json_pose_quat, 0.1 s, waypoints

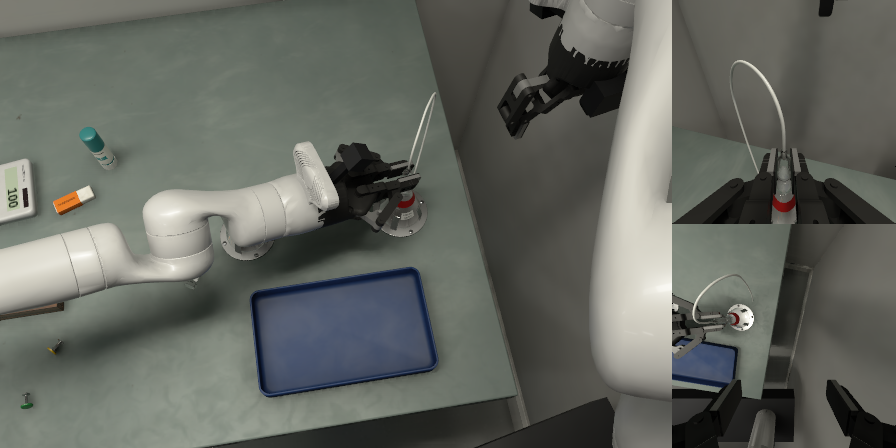R 471 -414 283, 0 0 -100, 0 -100 0, 85. L 523 -261 133, 8 -94 -33, -100 -9 0, 13. Camera 196 -62 886, 36 -12 -93, -34 -94 -1
{"right": {"position": [0.471, -0.414, 0.283], "rotation": [0.000, 1.000, 0.000, 0.000], "gripper": 0.085}, "left": {"position": [0.523, -0.261, 0.133], "rotation": [0.392, 0.601, -0.549, 0.428], "gripper": 0.013}}

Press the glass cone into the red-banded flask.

{"left": {"position": [0.523, -0.261, 0.129], "rotation": [0.393, 0.601, -0.549, 0.428], "gripper": 0.008}}
